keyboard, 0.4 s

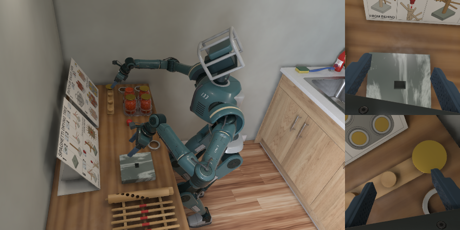R -311 986 1544, -54 84 6, 10 -1 100, 78. L -106 897 857, -55 83 -2, -5 -1 100, 85. Base. Camera 1082, 6 62 78, 99 -10 0

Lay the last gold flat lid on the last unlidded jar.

R> a38 f25 w50 e2
